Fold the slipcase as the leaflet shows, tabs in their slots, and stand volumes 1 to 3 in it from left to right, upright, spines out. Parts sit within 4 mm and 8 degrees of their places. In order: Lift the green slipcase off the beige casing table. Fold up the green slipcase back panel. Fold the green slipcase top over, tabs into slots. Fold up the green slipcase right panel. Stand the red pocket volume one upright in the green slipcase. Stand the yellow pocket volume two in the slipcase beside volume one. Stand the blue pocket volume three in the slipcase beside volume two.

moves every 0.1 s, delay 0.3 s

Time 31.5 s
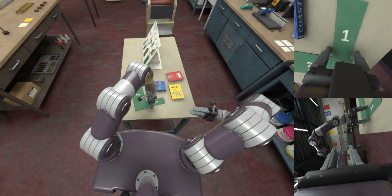C559 R571657321402500520500600500040e605595294 L508708358500600500524500403078e492587331

L499500500500500500490
L499500499500500500490
L499500499500500500490
hold
hold
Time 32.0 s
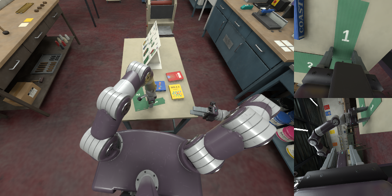C559 R571657321402500520500600500040e605595294 L508708358500600500524500403060e492588331

L499492499
L499483499
L499472499
L499465499500499500500
L501459497500496500500
L504457494500492500500
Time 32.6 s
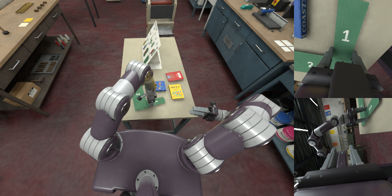C559 R571657321402500520499600500040e605595293 L508704358500600500524500403060e492585330

L506464491500488500500
L508475490499485500500
L509483489499484500500
L509487489500484500500
